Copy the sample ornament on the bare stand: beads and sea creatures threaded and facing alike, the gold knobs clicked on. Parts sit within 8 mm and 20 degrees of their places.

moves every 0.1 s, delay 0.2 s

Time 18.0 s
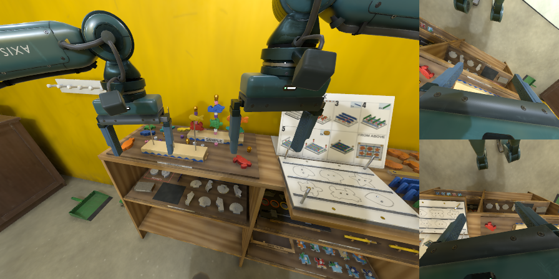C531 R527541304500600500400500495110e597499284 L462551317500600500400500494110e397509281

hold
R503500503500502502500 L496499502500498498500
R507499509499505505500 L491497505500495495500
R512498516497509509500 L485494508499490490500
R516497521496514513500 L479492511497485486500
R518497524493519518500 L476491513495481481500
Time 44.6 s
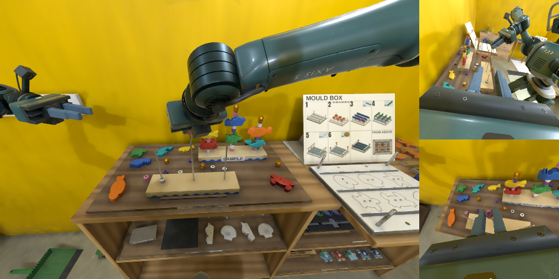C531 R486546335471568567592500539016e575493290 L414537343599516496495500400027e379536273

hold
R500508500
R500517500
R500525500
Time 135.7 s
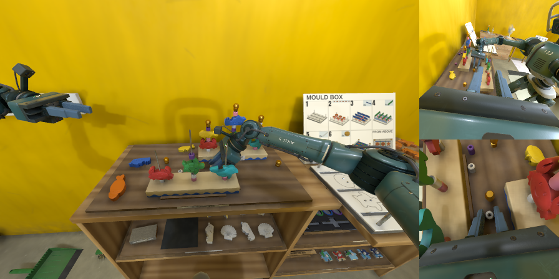C531 R501598355438578503494492599022e592555305 L414536343599515496496500400027e380543274

R500500500500500500497
hold
R500500500500500500497
hold
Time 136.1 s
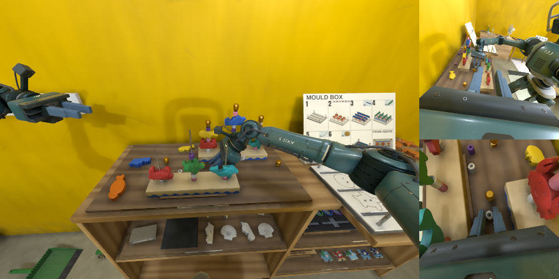C531 R501598355438578503494492599017e592555305 L414536343599515496496500400027e380543274

R500500500500500500497
R500500500500500500497
R500500500500500500497
R500500500500500500497
hold
R500498500
R500491500500500500497
R500481500
R500472500
R500467500
R500465500
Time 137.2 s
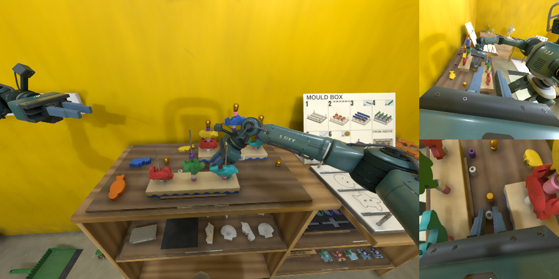C531 R501594355438578503494492599017e592553305 L414536343599515496496500400027e380543274

R499465499
R500465499
R500464500
R499465499
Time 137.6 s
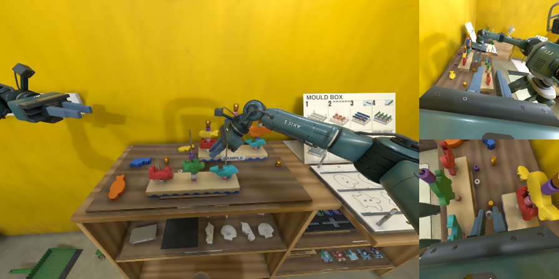C531 R501582355438578503494492599017e592547306 L414536343599515496496500400027e380543274

R496466497500501500500
R491467492499507499500e498477499
R486469487498516498500
R483468483497525498500
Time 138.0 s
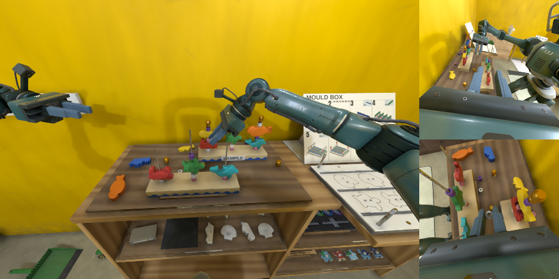C531 R501565355438578503495491600017e590540306 L414536343599515496496500400027e380543274

R482467483497531498500
R482465483497534500500
R482468483498535502500
R482475482498532503500
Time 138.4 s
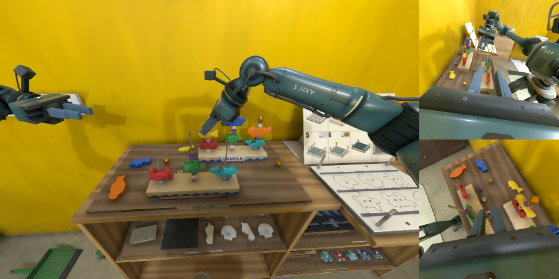C531 R494552348444581520526495596017e589527305 L414537343599515496496500400027e380544274

R481483482499526504500
R484491484500518503500
R488496488500510502500
R494499493499505501500
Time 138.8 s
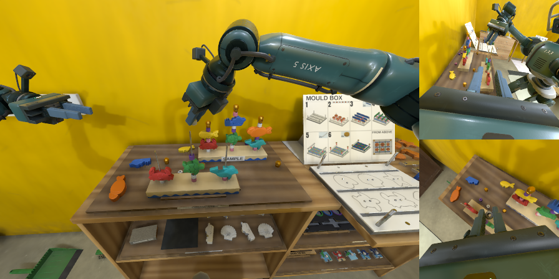C531 R487542341455580541565498576017e582513302 L414537343599515496496500400027e380544274

hold
R500500500500500500500
hold
hold
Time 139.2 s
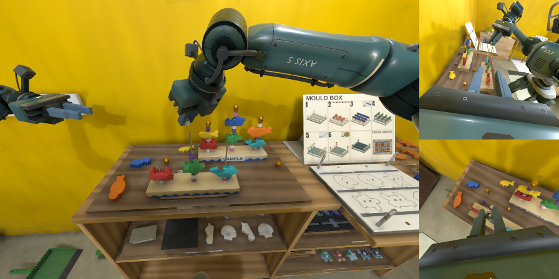C531 R483541338458579545573500569017e579510302 L414537343599515496496500400027e380544274

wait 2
R501501499
R502502498
R503503496
R503503496
R503503496
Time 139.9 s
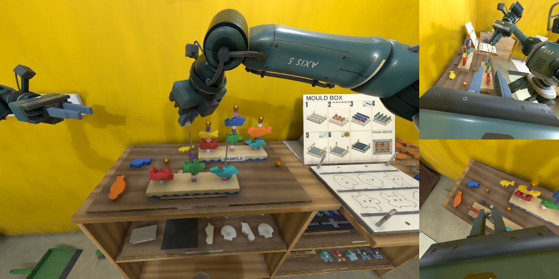C531 R484541337458579545572500569017e580510302 L414537343599515496496500400027e380544274

R503503497
R503504497
R502505498
R501506499
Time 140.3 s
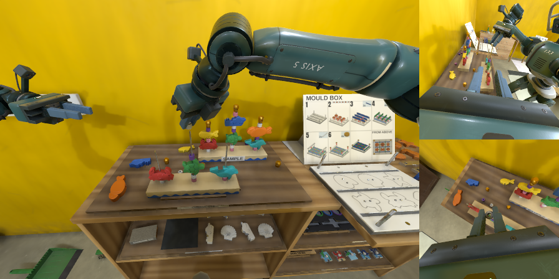C531 R485542336458579545572500569017e581511301 L414537343599515496496500400027e380544274

R500506500
R500506500
R500506500
R500506500
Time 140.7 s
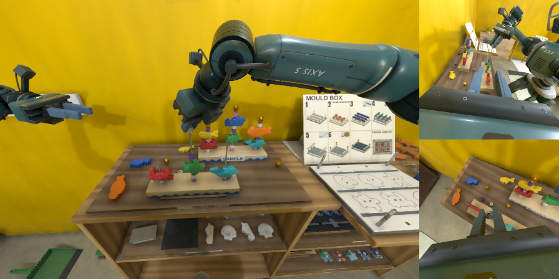C531 R486544335458579545572500569017e582511301 L414537343599515496496500400027e380544274

hold
hold
hold
R500507500
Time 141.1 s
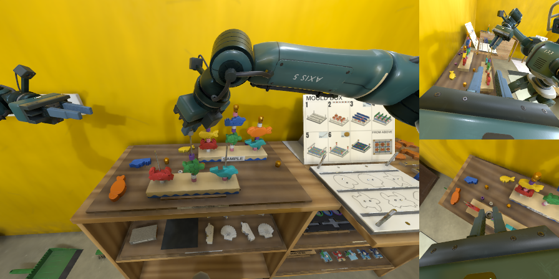C531 R486547335458579545572500569017e582512302 L414537343599515496496500400027e380544274

R500516500500501500500
R500525501e502507503
R500529501e502509503
R500528500e502510504
